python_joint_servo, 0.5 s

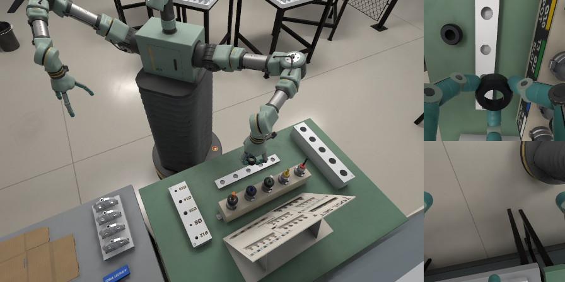R joints -25 134 20 118 -79 74 107, 397 -335 238, 0 0 -100, 0 100 0, 142, tips 0 -82 147, 71 41 147, -71 41 147. L joints -25 107 14 104 -104 89 71, 385 505 151, 0 -1 -100, 19 98 0, 35, tips 0 26 146, 23 -13 146, -22 -13 146. Torso joints 338. Base. Camera 972 519 1044, -56 -19 -80, -32 95 1
right.servo_j([-0.438, 2.340, 0.348, 2.059, -1.373, 1.296, 1.867])
right.gripper.move(0.142)
right.move_thumb(0.000, -0.082, 0.147)
right.move_index(0.071, 0.041, 0.147)
right.move_middle(-0.071, 0.041, 0.147)
left.servo_j([-0.436, 1.866, 0.252, 1.822, -1.812, 1.558, 1.240])
left.gripper.move(0.035)
left.move_thumb(0.000, 0.026, 0.146)
left.move_index(0.023, -0.013, 0.146)
left.move_middle(-0.022, -0.013, 0.146)
torso.move(0.338)
base.move(0.000, 0.000, 0.000)

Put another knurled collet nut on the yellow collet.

left.servo_j([-0.371, 1.850, 0.251, 1.587, -1.844, 1.722, 1.909])
left.gripper.move(0.020)
left.move_thumb(0.000, 0.019, 0.143)
left.move_index(0.014, -0.007, 0.142)
left.move_middle(-0.012, -0.007, 0.142)
